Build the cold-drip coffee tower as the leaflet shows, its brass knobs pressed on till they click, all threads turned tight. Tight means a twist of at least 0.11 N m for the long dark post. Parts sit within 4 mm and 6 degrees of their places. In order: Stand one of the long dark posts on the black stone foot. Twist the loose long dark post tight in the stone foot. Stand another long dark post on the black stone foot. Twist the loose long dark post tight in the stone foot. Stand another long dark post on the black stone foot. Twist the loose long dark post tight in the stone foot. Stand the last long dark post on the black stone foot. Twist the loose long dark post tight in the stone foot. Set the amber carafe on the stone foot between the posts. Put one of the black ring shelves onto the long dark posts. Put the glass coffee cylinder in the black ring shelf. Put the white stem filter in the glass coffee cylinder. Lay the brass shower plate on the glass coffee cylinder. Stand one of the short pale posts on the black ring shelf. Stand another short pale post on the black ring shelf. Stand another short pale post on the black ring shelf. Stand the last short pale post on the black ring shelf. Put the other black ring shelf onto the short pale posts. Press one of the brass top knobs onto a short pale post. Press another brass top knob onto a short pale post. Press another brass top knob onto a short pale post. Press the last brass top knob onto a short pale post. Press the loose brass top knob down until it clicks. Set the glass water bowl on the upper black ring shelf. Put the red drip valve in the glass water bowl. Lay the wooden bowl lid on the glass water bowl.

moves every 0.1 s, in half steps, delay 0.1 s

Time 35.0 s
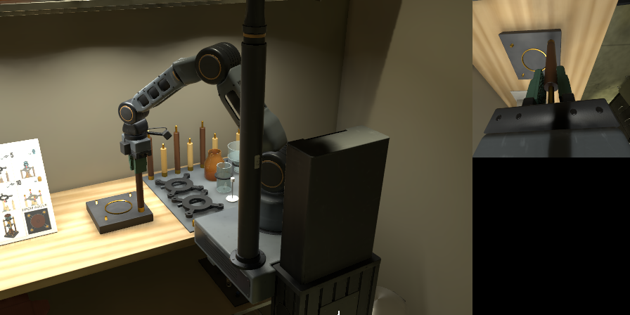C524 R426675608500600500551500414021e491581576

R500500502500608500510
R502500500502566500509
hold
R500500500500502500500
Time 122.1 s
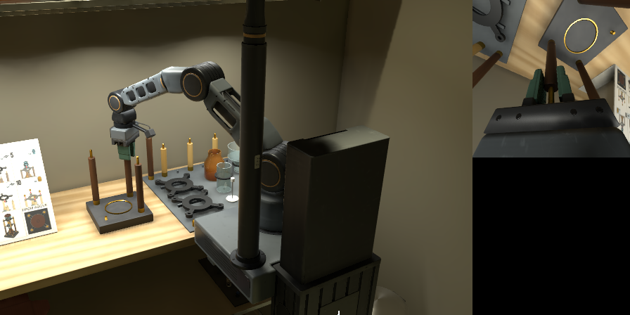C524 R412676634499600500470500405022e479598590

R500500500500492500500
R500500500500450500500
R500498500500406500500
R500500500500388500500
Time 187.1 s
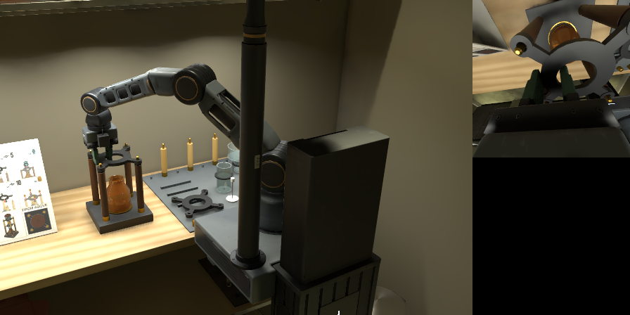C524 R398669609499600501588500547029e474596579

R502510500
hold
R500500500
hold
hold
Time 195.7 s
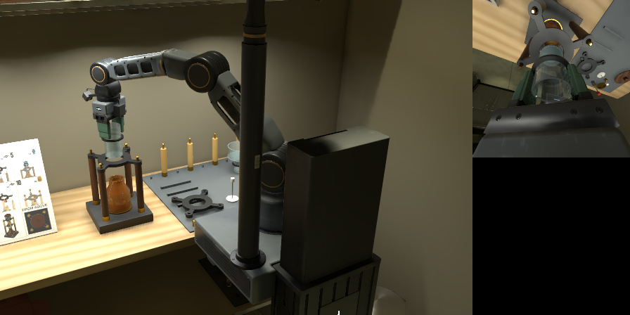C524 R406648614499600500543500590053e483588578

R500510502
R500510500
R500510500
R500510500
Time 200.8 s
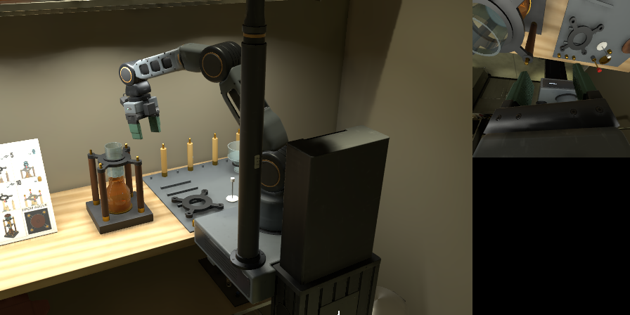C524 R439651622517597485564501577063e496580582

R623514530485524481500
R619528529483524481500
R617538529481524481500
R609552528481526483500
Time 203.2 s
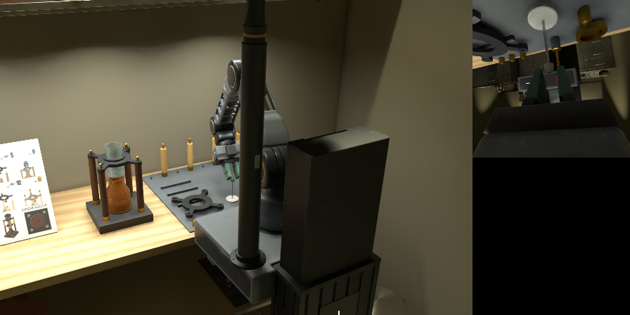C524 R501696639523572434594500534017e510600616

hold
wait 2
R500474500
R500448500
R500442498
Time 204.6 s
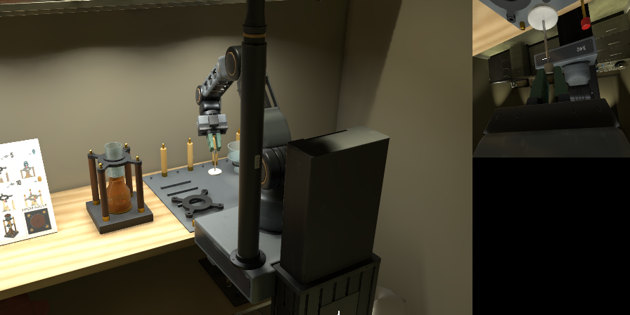C524 R481664633513572432598500519013e507586601

R405432474500516500500
R405432474500518502500
R405432474500518502500
R405430474500518500500
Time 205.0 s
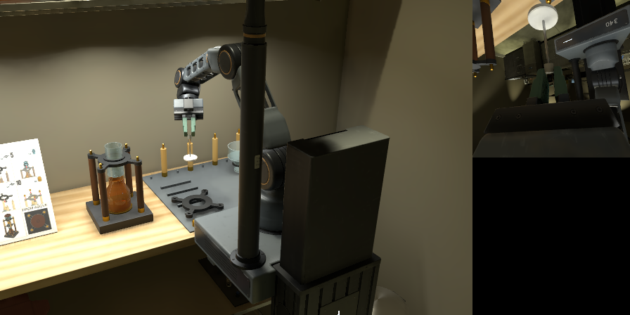C524 R462650627506572431600500509013e504584596

R405432474500518500500
R405434474498518502500
R403438476498518502500
R397450475500518502500
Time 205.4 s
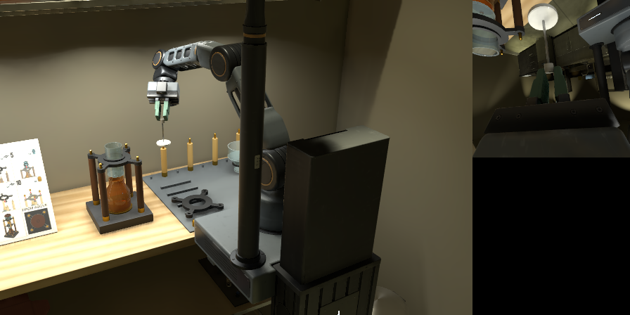C524 R439633620496571430600500494013e496586593

R391464472500520502500
R389490470500522500500
R397514473500520500500
R422526481500516502500
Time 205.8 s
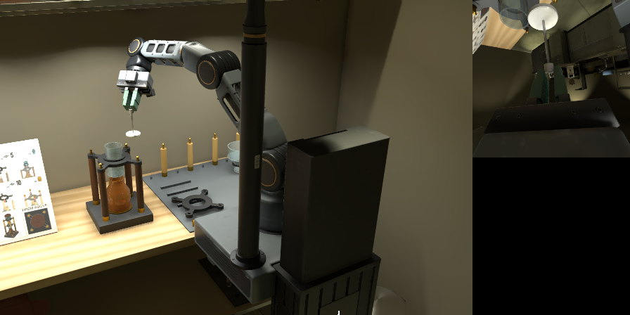C524 R415627613486572432598500480013e486594593

R449526490500510502500
R476518496
R492508501500502500500
hold
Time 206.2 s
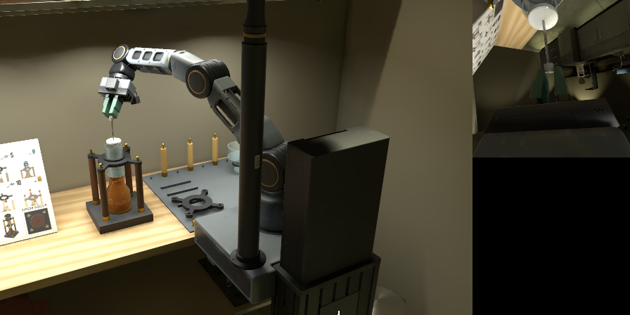C524 R406631611482571432597501475013e482597593

R502500500
hold
hold
hold
R500504500
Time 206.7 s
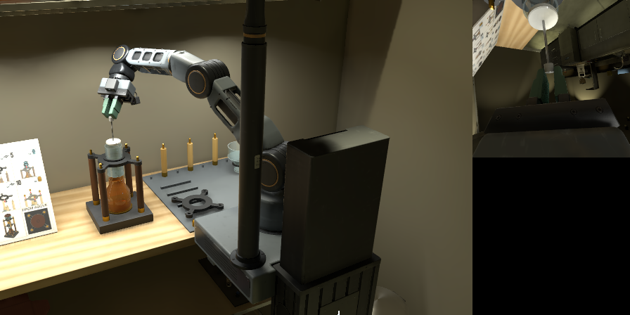C524 R406631611481571432597501474013e482597593

R500508500
R500510500
R500510500
R500512500
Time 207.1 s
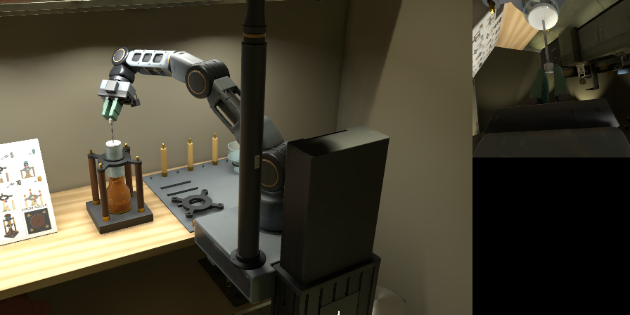C524 R406633611481571432597501474013e482597593

R500512500
R500510500
R502510500
R502512500
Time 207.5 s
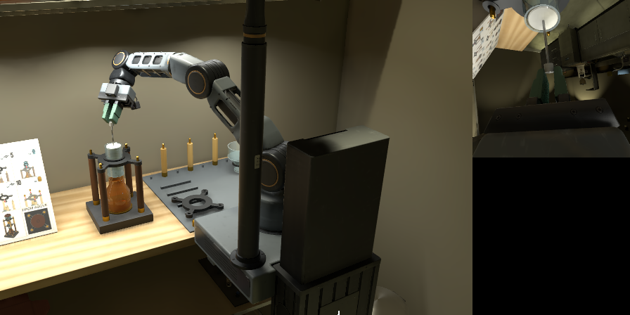C524 R406636611481571432597501474013e482597593

R500508502
hold
R500500500
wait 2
R500512500
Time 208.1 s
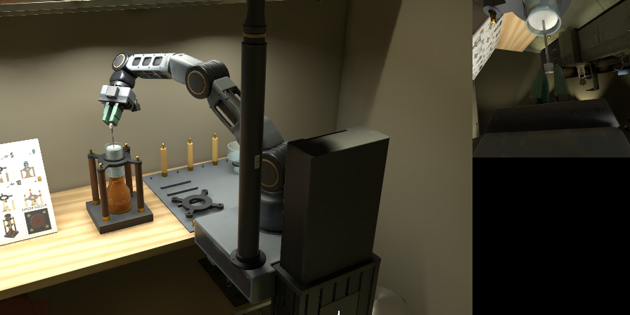C524 R406637611481571432597501474013e482597593

R500532500
R500546500
R500552500
R500554500
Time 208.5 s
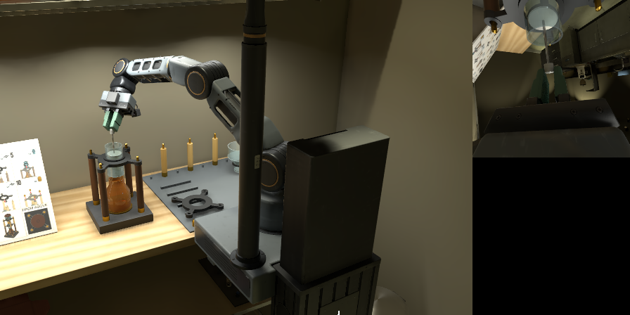C524 R406643611481571432597501474013e482598594

R500550500
R502540500
R502528500
R500514500
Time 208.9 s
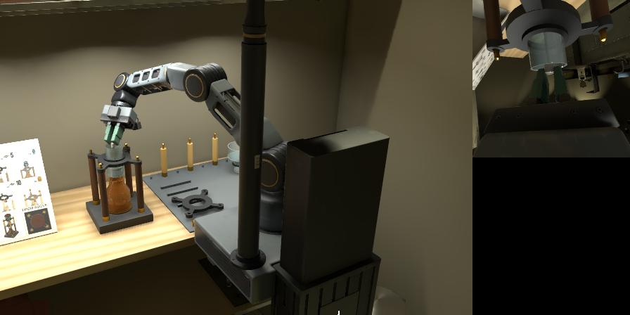C524 R406655611481571432597501474013e481600595

hold
R500500500
hold
R500500500500500500510
R500498500500500500504
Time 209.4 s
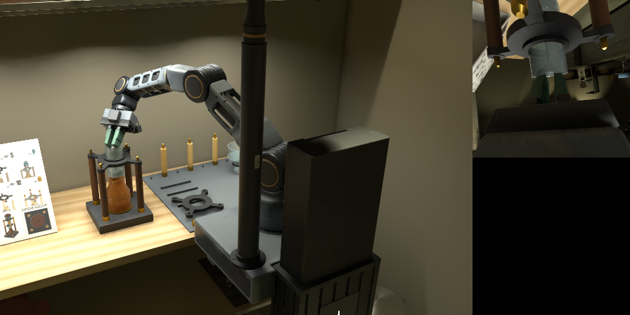C524 R406656611481571432597501474013e480600595

hold
hold
hold
R502488500
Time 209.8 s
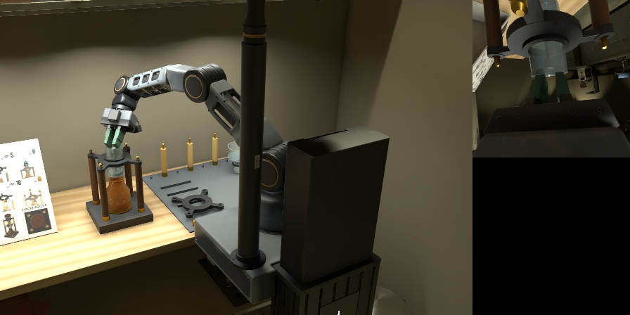C524 R406656611481571432597501474017e480600595

R504470501
R519464505504506499500
R545472509507512497500
R571482514511518496500
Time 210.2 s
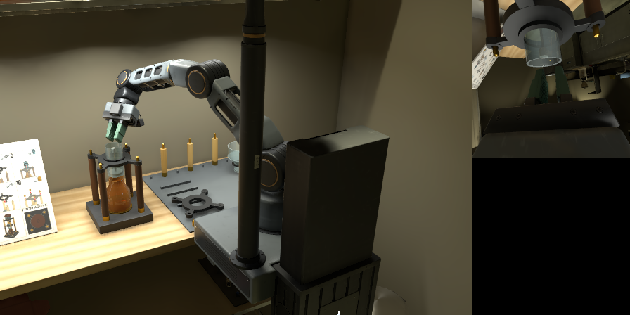C524 R411650612479573435595501470017e485594593

R592492517517522495540
R606508521519526493540
R612524522518528491540
R612536522518528489540
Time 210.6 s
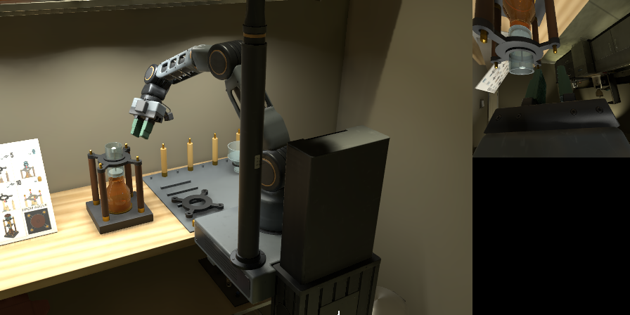C524 R433651617471582450587501451032e502579585

R612542522518528487540
R610546522519528485535
R610548524517528484500
R610548524515528484500
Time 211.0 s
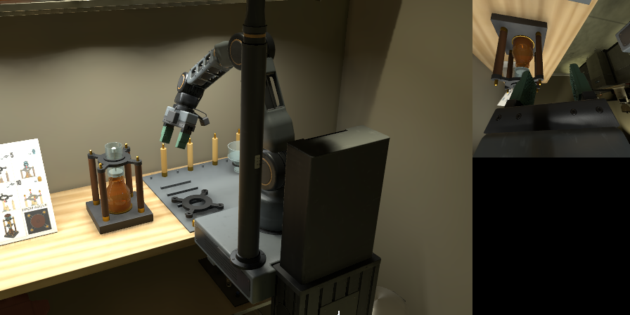C524 R457661622471590469575501433068e514572579

R610548522515528484500
R610546522515528484500
R612546522513528482500
R612548522511528480500
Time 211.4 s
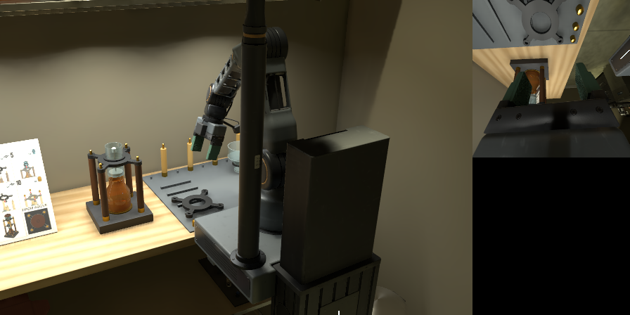C524 R479670627475595483561501421076e520570576

R610548522511528480500
R610550522511528480500
R610552522509530479500
R604562521507530479500
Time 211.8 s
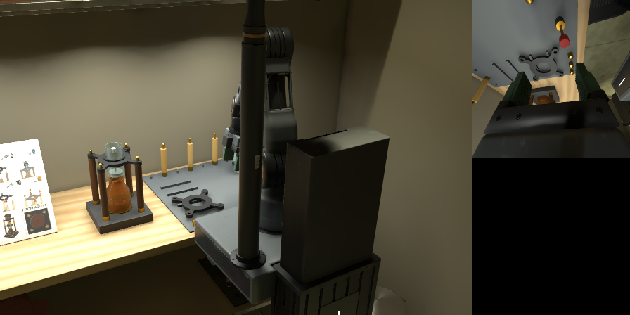C524 R504681631487599495542501409076e525570577

R596574520508532477500
R578588517508532475500
R559596512506532475500
R535588508503526480500
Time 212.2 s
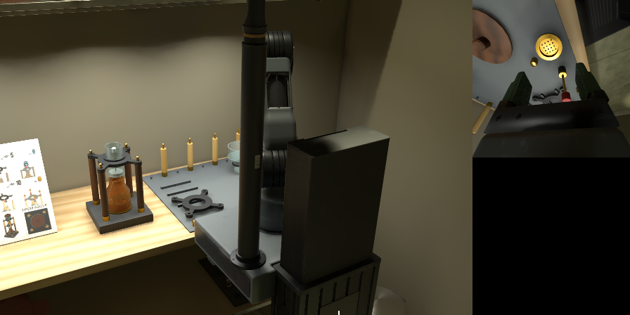C524 R524702635506600502516501401076e527577594

R515568507502518486500
R506540503502510490500
R502516500501504496500
hold
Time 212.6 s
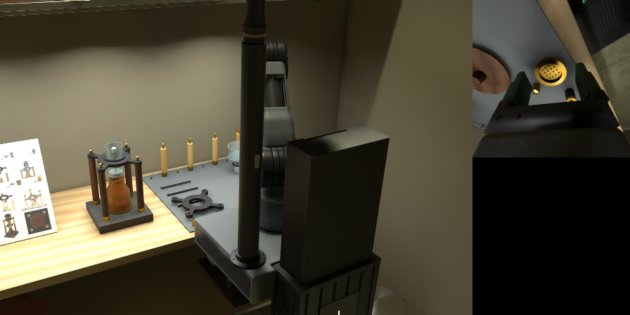C524 R527711636513599502507501400076e525584603

hold
R500502502
R499516504500500498500
R501530506
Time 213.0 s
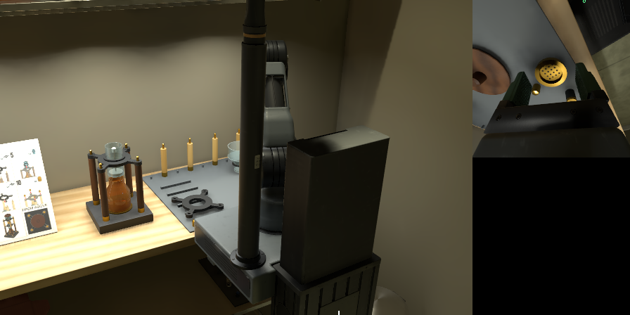C524 R527712636513599502507501400076e525584604

R499530504
R500524500500502500460
R500512500500500500460
R500504502500500500460
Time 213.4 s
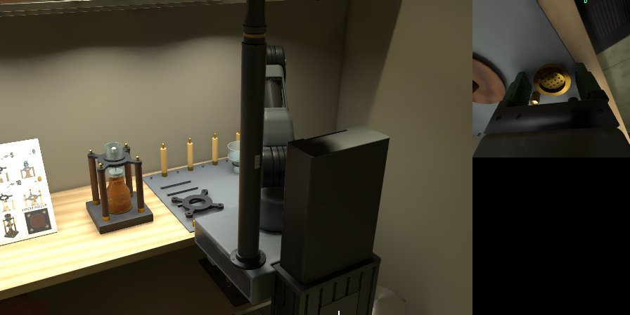C524 R527718637514599502507501400075e524589609

R500500500500500500460
R500500500500500500460
R500500500500500500460
R500500500500500500490
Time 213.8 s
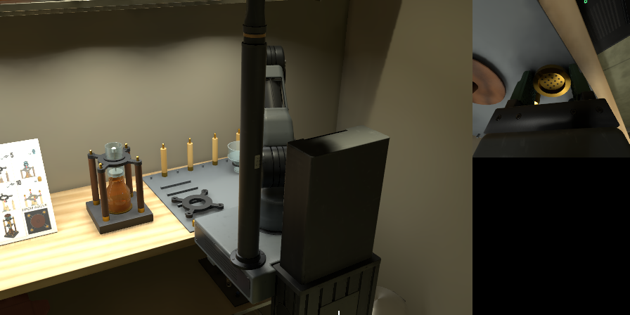C524 R527718637514599502507501400057e524589609

R500500500500500500490
R500500500500500500490
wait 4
R500474500
R500448500
R500442498
R500446498500498498500
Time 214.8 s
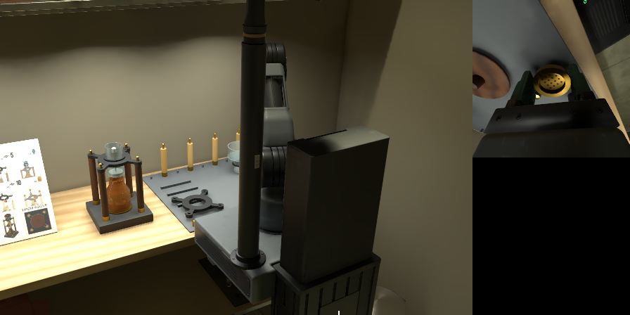C524 R527711637514599502507501400057e525583602

R494442501500490498500
R482434499500482500500
R459424493500474500500
R437416490500468500500
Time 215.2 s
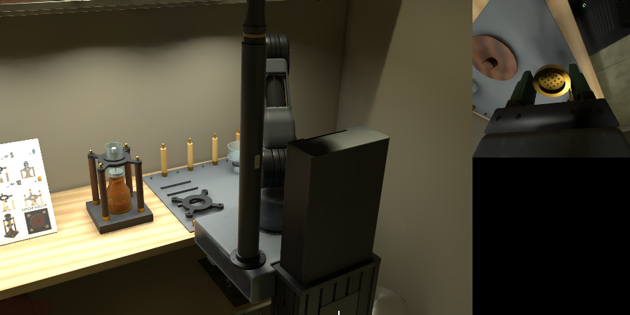C524 R524697636514599504517501401057e524574588

R419418487500466500500
R411424486500466500500
R405430485498468500500
R401434484498468500500
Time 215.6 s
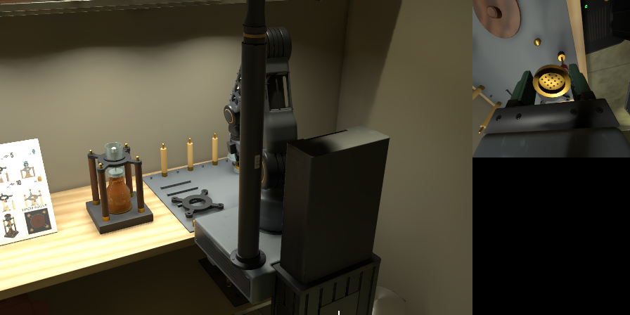C524 R506679633513599508541501409057e523569573

R401434486500468502500
R401434486500468502500
R401434486500468500500
R399436486500468500500
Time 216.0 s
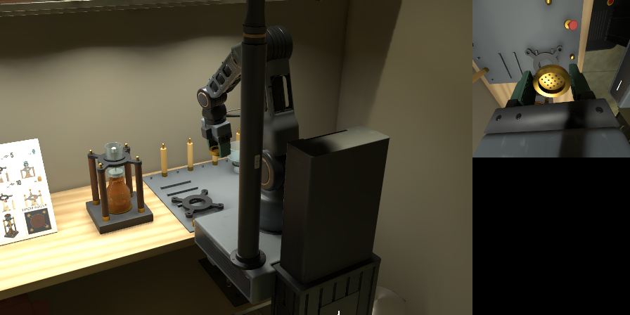C524 R484664629511599510562501422057e521568567

R397438485500468500500
R395442485500468500500
R391452484500466502500
R387464484498466500500
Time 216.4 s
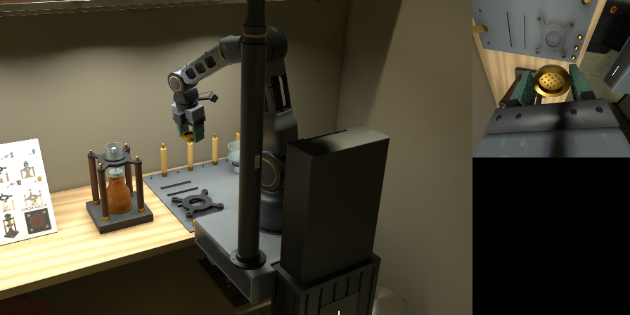C524 R464652625509599513578501437057e518569567

R383478483500466500500
R381490483500464502500
R382504481500466502500
R382518481500468500500
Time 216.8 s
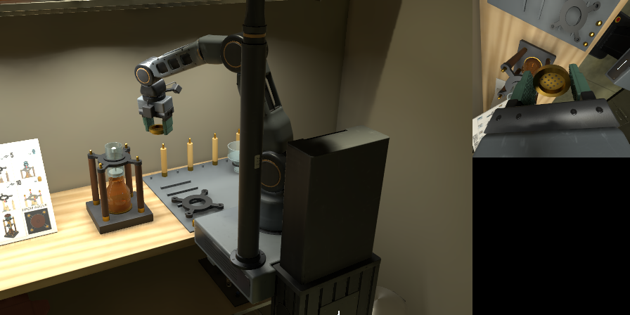C524 R439646621505599514592500461057e505573571

R386528481500468500500
R393530485500470502500
R419526489500476502500
R444520493502484502500
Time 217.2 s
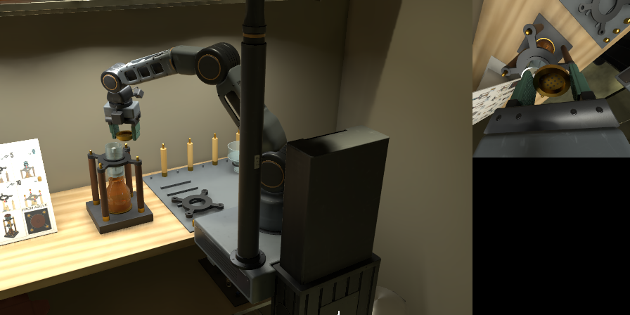C524 R412652615502599514599500486057e485585575

R472510497
R492502499500498500500
hold
hold
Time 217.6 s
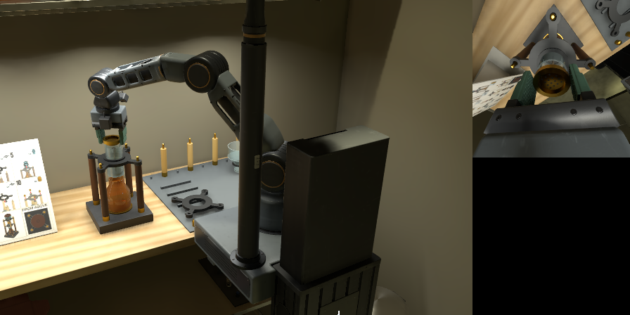C524 R406653614501599515600500491057e483587576

hold
hold
R502500502
hold
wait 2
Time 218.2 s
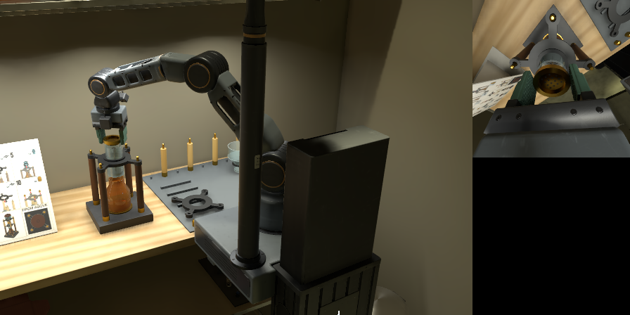C524 R406654615501599515600500491057e483587576

R500500500
R502504502
R501508504
R500508502
R500508500
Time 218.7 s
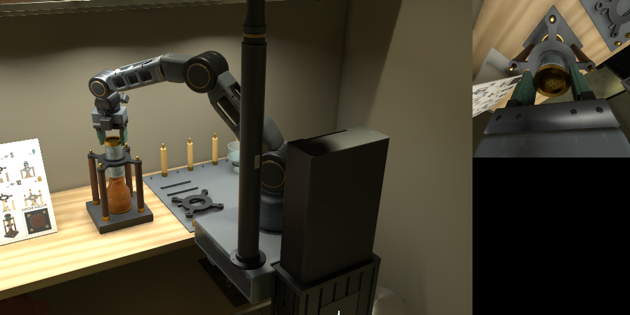C524 R407655615501599515600500491057e482587576

R500510500
R500510500
R500510500
R502510500
